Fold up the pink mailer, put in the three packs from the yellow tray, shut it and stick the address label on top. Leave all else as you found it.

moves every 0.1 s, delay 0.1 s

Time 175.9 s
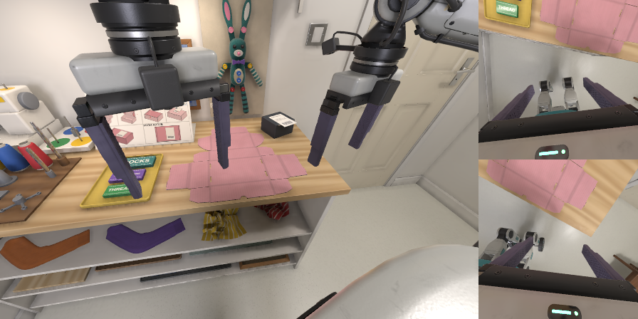C539 R554560334500600500588500547128e615510294 L476549304500600500588500547128e419494256 E472539

hold
R500498500 L500498500
R500493500e500493500 L500493500e500493500
R500485500e500485500 L500485500e500485500
R500479500e500480500 L500479500e500480500
R500475500e499477499 L500475500e501478500
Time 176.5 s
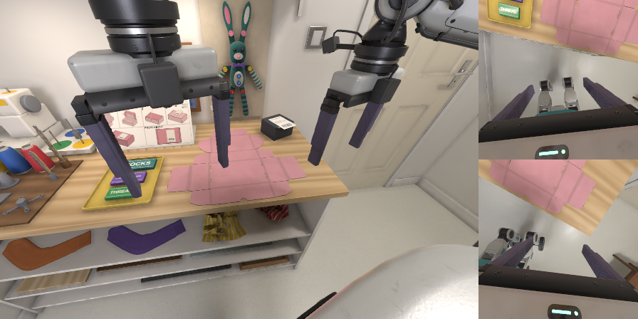C539 R554559334500600500588500547128e615510294 L475548304500600500588500547128e419494256 E472539

R500475500e499477499 L500475500e501478500
R500478500e500479500 L500479500e500479500
R500481500e500480500 L500481500e500480500
R500482500e500481500 L500482500e500480500
R500481500e500481500 L500481500e500480500
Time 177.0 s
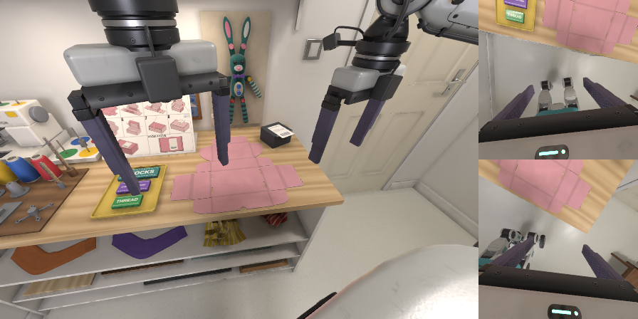C539 R554558334500600500588500547128e614510294 L475547304500600500588500547128e419495256 E472539

R500480500e500480500 L500480500e500480500
R500481500e500480500 L500481500e500481500
R500482500e500481500 L500482500e500481500
R500482500e500482500 L500482500e500481500
R500485500e501484501 L500485500e499482501
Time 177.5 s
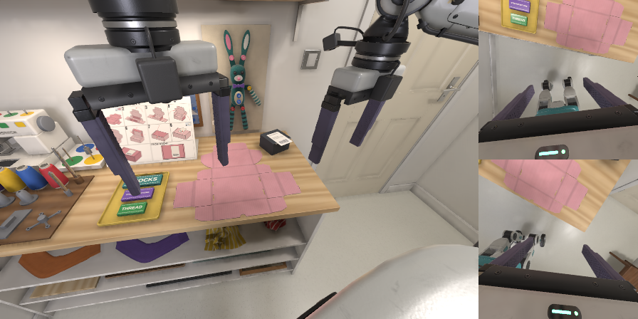C539 R554558334500600500588500547128e615510294 L475548304500600500588500547128e419494256 E472539

R500491500e501489501 L500491500e498487501
R500498500
hold
hold
hold
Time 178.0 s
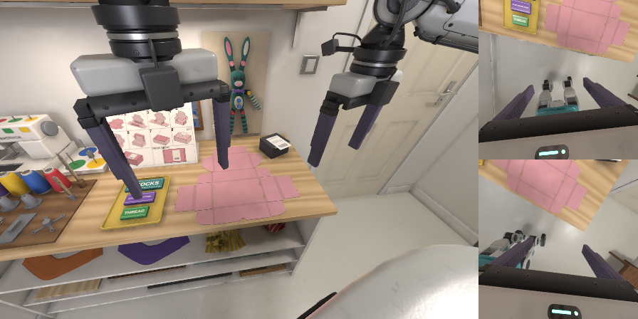C539 R554560334500600500588500547128e615511294 L475549304500600500588500547128e419494256 E472539

hold
B501500496
B503500483
B507500466
R501500500 B510500451
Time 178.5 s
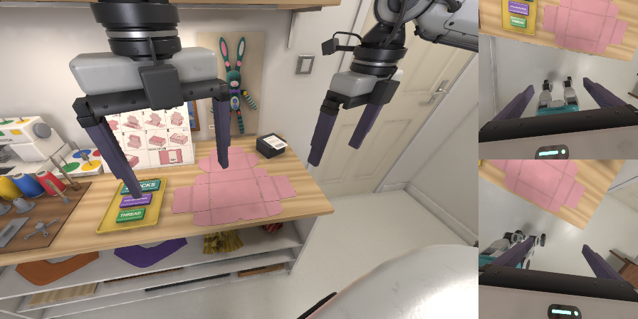C539 R554560334500600500588500547128e615511294 L475549304500600500588500547128e419494257 E472539

R502500500 L502500501 B512499441
B512499436
L501500500 B512499438
B511500446
B508500460
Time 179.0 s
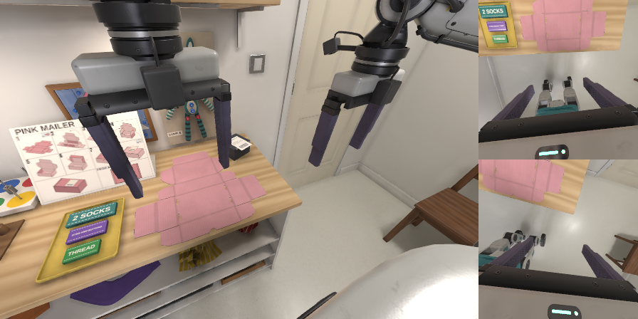C539 R554560334500600500588500547128e614511296 L476549304500600500588500547128e418494254 E472539

R499500500 B504500476
R499500500
R499499500 L499499499
hold
R499500500
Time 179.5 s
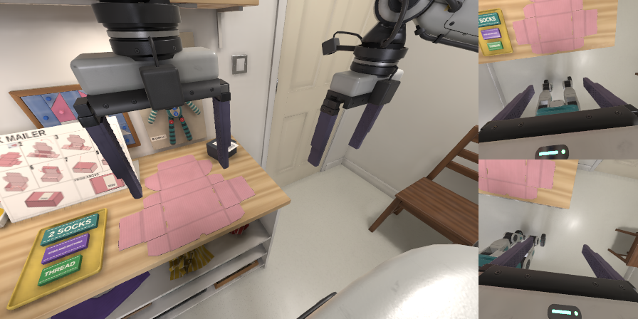C539 R554560334500600500588500547128e615511294 L476549304500600500588500547128e419494257 E472539

hold
hold
hold
E501500
E514507
E541520
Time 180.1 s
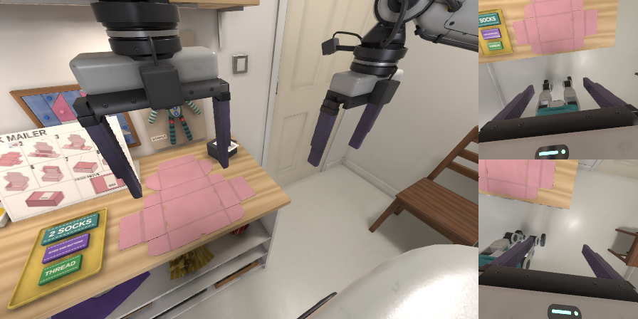C539 R554560334500600500589500546128e615510294 L476549304500600500589500546128e419494257 E472539

E571534
E591543
E591543
E569533
hold
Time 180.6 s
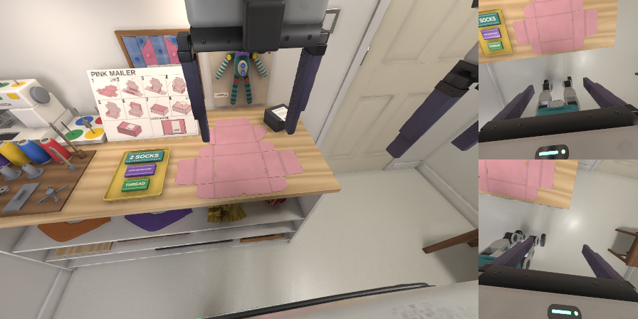C550 R591556304500600500600500506128e630507242 L508546309500600500600500506128e436490290 E497550

hold
hold
hold
hold
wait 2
R493504499499505506493 L513506501495497495493
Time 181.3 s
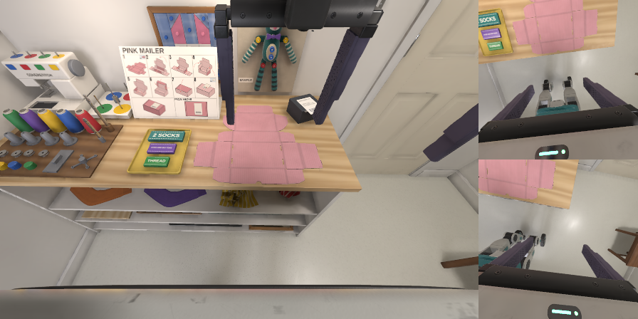C552 R595556299500600500600500500128e631506235 L512545309500600500600500500128e439490293 E500552

R484509499498511514479 L528512502488493489479
R476513499496517521500 L541517504482488484500
R468514497494521525477 L549519506478485480477
R463512495491521527500 L549518506476483478500
R461508495488520527487 L545516507476482479487
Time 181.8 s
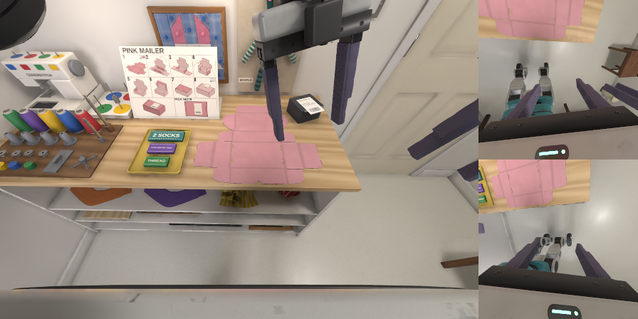C552 R583561298466594498590532471093e634519234 L531553311529592474595477523093e443503300 E500552

R461505495485518526500 L540513509476482480500
R460502494484516525486 L536510510476482481486e494542509
R460497495483515525500 L530508513476481483500
R461493496481514524486 L524507514476480484486
R462489497479512524500 L519506516476480485500
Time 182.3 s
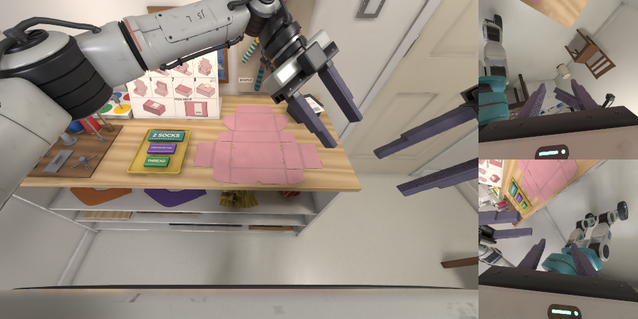C552 R561562295424565492553553433056e635543234 L551559316569558456568469566056e442527307 E500552

R463485498478511524486 L515505519477480487486
R465482500478510524500e497516496 L510505521476480488500
R467479503477509523487e497513499 L506504523476480488487
R470476507475508523500e496515502 L500505526476480489500
R474475511475508523486 L496506527475480491486
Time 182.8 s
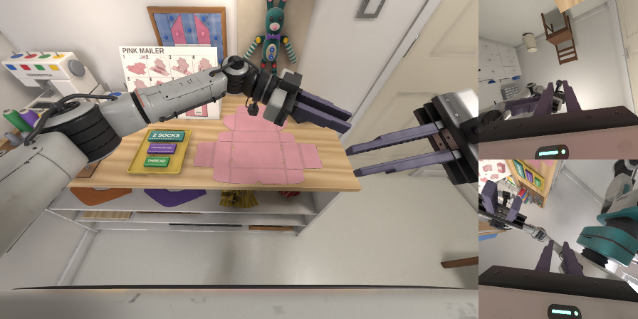C552 R541553295403521490517532407024e634552233 L557562328593520470532495595025e434549305 E500552

R478475515474508522500 L492508528475480492500
R481475520473507521490 L488509529476480492490
R485478526472506521500 L483511531475480493500
R488482531471507521500 L480514532475480494500
R491487537470508519500 L477516532475479495500
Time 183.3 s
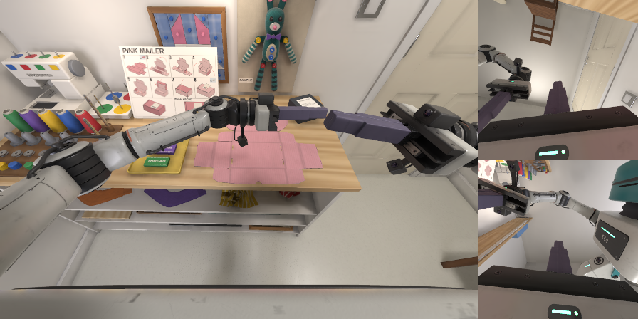C552 R531540306403477504500483401000e629565236 L551567344600499504497540592000e423565299 E500552

R494492541469507518500 L474519531475480496500
R496500547468508517500 L470522531475480497500
R497509552468509515500 L468525531475480498500
R498519555467510513500 L465527530475479498500
R499529557466510511500 L463529528475479499500
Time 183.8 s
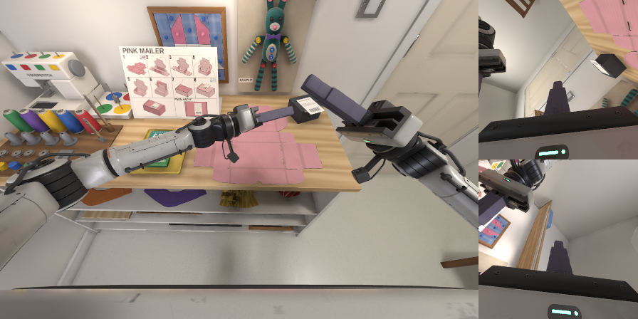C552 R527540331417459538502430429000e622576241 L535579361591504542471578556000e412570293 E500552

R500541558465511508500 L461531527475479500500
R502551558465512505500 L459532526476479500500
R505560556465513502500 L457533524476478501500e489486501
R508568552464514500500 L455534522476478502500e492485503
R513574547464515496500 L452534520476477502500e494482505
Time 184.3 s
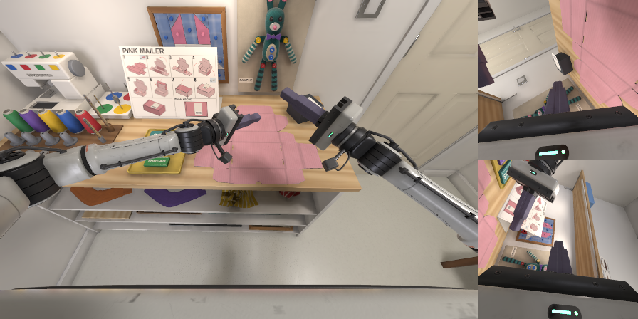C552 R528570365434493575504400494000e618577254 L509599377565533569459591494000e402562292 E500552

R520577543465516493500e500474535 L450533519477476502500
R530576536465518490500e498472535 L449530517477475503500
R537573529465518487500e494472536 L448528515477474503500
R549563522466519485500e490473535 L448523512478473503500
R558552515467521484500 L448519509478472504500
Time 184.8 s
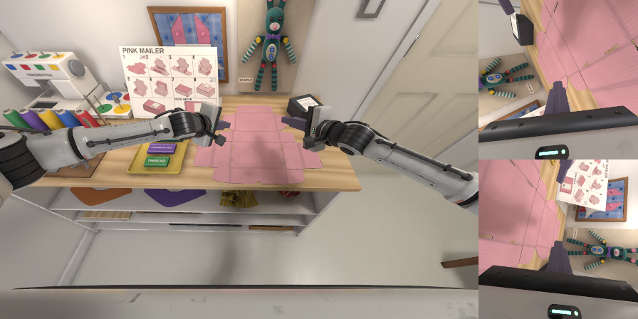C552 R542606382462548579496414551000e616566270 L484614385532563571471577444000e402555295 E500552

R568533507468523483500 L450513506478471504500
R569518502470522483500 L456511503479472503500
R544523505481514489500 L474522507487482502500
R515535511 L492534512
R503528509 L499527509
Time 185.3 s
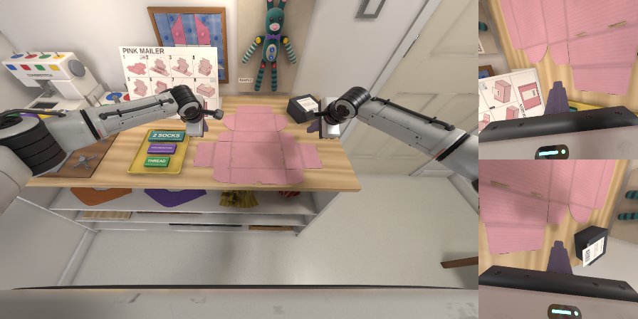C552 R571626388501585552502447585000e605559286 L463626390501585553499553415000e412554300 E500552

hold
hold
hold
R499513499 L500512499e501501500
R499523498 L501523497
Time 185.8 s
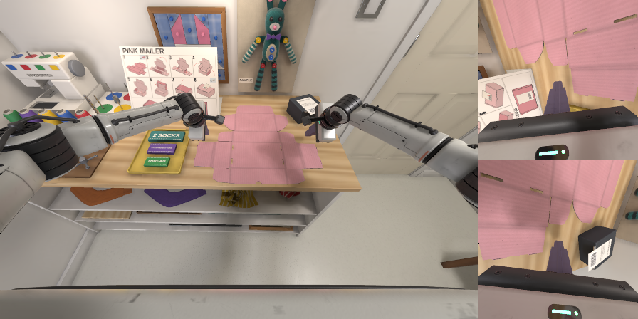C552 R571630388501585553502447585000e604561286 L463630391501585553498553415000e414555300 E500552

R500520498 L501520497
R500510497 L500510497
R500504490 L499504490
R500502482 L499502482
R500502474e517498486 L500502474499500500500
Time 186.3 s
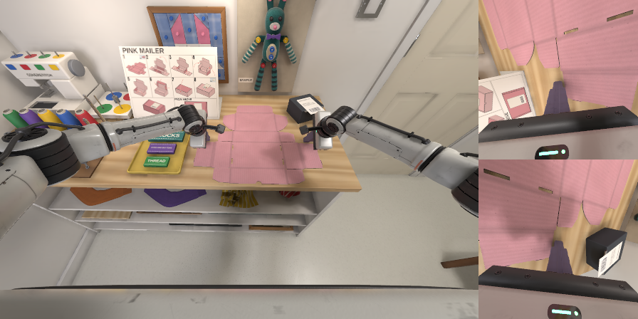C552 R571636384501584554502446584000e606563284 L463636386501584554498554416000e412557299 E500552

R500502470e519496484 L500502470
R500502470 L499503470
R500503473 L499503473
R500503479 L499503478
R499500485 L500501484499500500510
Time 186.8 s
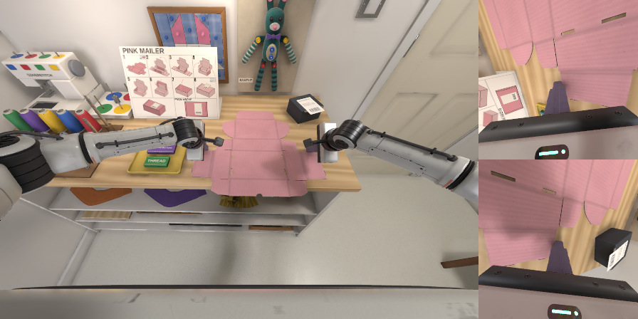C552 R571636371501584554502446584000e613562277 L463635373501584554499554416000e404558295 E500552

R495486496498499501500 L499488487502500500506
R487473506496499503500 L499474486506501500511
R470478510492498505500 L497477472515501500500
R454494508489497507500 L496491453521501500519
R446501508488496509500 L497496443524501498500e475524468
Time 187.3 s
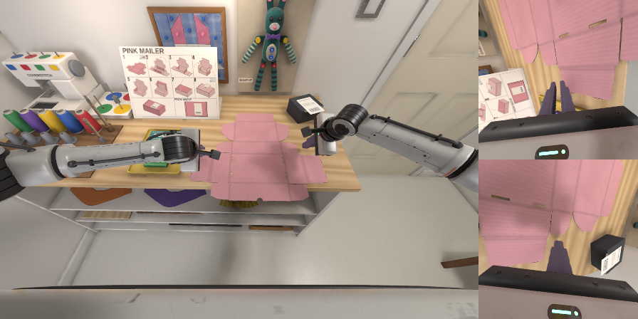C552 R561628371495589546503454589000e612559280 L462628361502574567498567426018e395557290 E500552

R446502508487496509500 L498495443525501498508e482527469
R448502507487497509500 L500499448527502498500e492529474
R450503507488497509500 L502505453528503498505e501534476
R462509506490498507500 L507514463529505498500e512539479
R477517503492499504500 L513522473529507498500e523541483
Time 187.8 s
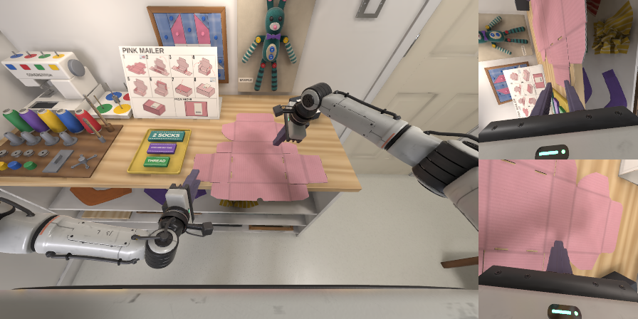C552 R533630375477595523502477597000e590560295 L461628333507534594499594466032e387572274 E500552

R491518502496499502500 L526522481525509498500e531537491
R498514500 L539516486518511498500e535530498
R501508500 L551509493509512499500e533520504
L558504498502512500497e530511509
L561502500500512500497e529507512
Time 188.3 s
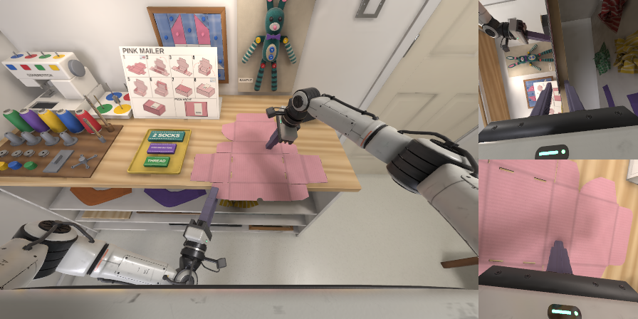C552 R529636376474595518502482598000e581562298 L481637325526499597500600501032e403590271 E500552

L559502500499512500497e528505512
L538501500499508500500
hold
hold
hold
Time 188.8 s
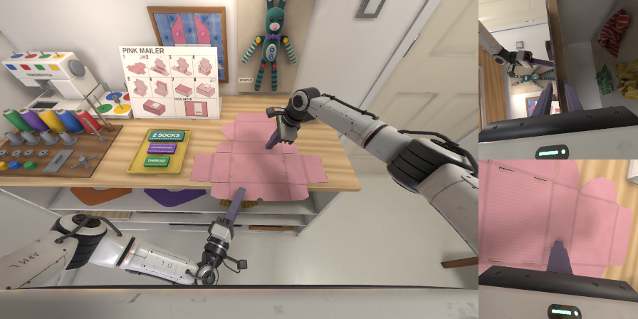C552 R529635376474595518502482598000e581562298 L501637325539500592500600500029e415593275 E500552

L500500500
hold
hold
L500501501500500500471
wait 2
L500500500
